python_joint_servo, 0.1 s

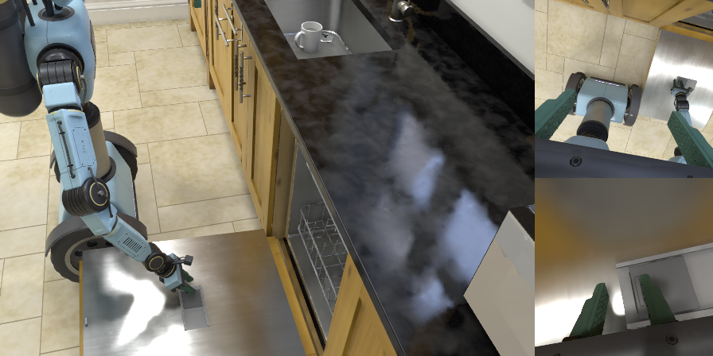R joints 2 51 -54 56 -135 -1 24, 295 -506 38, 52 -1 -85, 0 -100 1, 39. L joints 141 -16 -120 35 -28 109 -132, 416 -69 836, 0 0 -100, 0 -100 0, 110. Torso joints 16. Camera 220 -1537 1504, 21 69 -69, 97 -25 5
right.servo_j([0.032, 0.891, -0.949, 0.979, -2.359, -0.011, 0.411])
right.gripper.move(0.039)
left.servo_j([2.457, -0.280, -2.096, 0.609, -0.483, 1.899, -2.304])
left.gripper.move(0.110)
torso.move(0.016)

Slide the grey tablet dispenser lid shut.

right.servo_j([0.011, 0.884, -0.911, 0.994, -2.368, 0.002, 0.396])
left.servo_j([2.457, -0.280, -2.096, 0.610, -0.484, 1.898, -2.304])
